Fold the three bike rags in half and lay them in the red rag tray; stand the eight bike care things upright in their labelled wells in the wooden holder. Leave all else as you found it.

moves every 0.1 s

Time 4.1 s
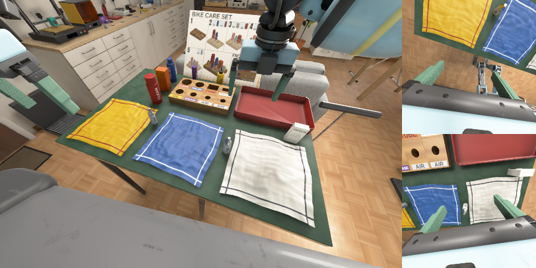C552 R536559330499600500597501478110e590518277 L420547305507600502597493477110e361506253 E512552

L489504503501503495500e491515493
L490506503501503495500e491518494
L491507504501504494500e491521495
L491508505501505493500e491523496
L492509505501506493500e492524498
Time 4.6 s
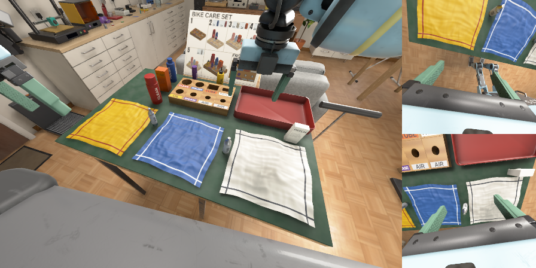C552 R536559330499600500597501478110e590518277 L414551307519598502593482469110e356517250 E512552

L495511505501507493500e493526501
L498512506501509492500e494528503
L501513508502510492500e496528506
L504513509502512493500e498527510
L508513509502513493500e499527513
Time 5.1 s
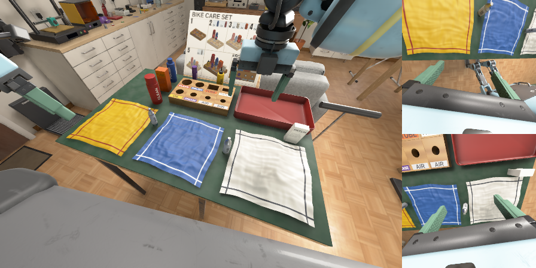C552 R536560330500600500597501478110e590518277 L415558312534594500582470451110e354532253 E512552

L512514510503514493500
L516512510504516494500e504525520
L519511510504517495500e507523524
L522510512504518496500e509518525
L525508511504519496500e511514526
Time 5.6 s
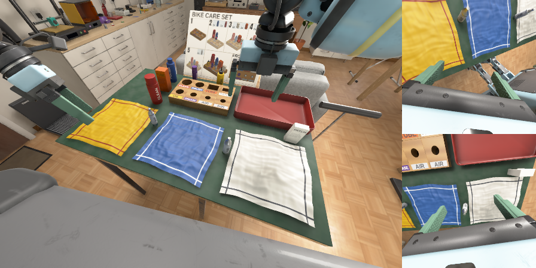C552 R536560330500600500597500478110e590518277 L425564317543590493558467426110e357545264 E512552

L527506511505519497500e513510527
L528505510506519499500e515506528
L529503509506520500500e517502529
L528501509506520501500e518497529
L527500508506519502500e519494528
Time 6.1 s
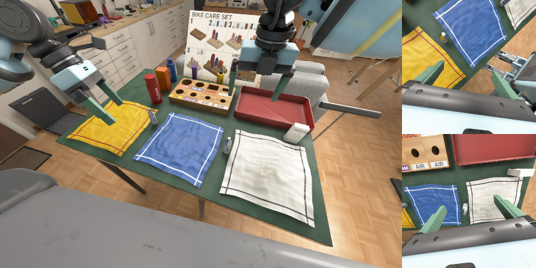C552 R536560330500600500597500478110e590518277 L440566323539591487525476406110e366547280 E512552

L526498507507519504500e519490526
L524497506507519505500e521487525
L522497506507518505500e519485521
L521497506507517505500e518482518
L518496505507516506500e519481517
